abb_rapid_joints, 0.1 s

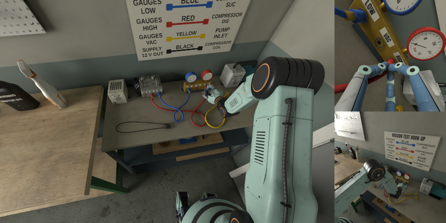R joints 9 47 107 -28 -54 70, 670 -20 58, 91 23 -34, 38 -80 47, 4, tips 0 -11 146, 4 2 142, -12 8 147. Torso joints 278. Base. Camera 43 214 668, 58 3 -82, 6 -100 0
MoveAbsJ [9.1,46.9,106.8,-27.6,-53.6,70.2], vmax, fine, tool0;
g_MoveTo 3.8;
Set_thumb [0.0,-11.1,146.4];
Set_index [3.5,1.8,142.1];
Set_middle [-12.2,8.1,146.9];
Set_torso [277.8];
Set_base [0.0,0.0,0.0];

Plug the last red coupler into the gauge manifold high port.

MoveAbsJ [9.2,47.0,107.1,-27.8,-54.3,70.0], vmax, fine, tool0;
g_MoveTo 0.0;
Set_thumb [0.0,3.7,138.5];
Set_index [-7.5,-4.0,134.8];
Set_middle [7.8,-5.0,133.9];
Set_base [0.1,0.0,0.0];
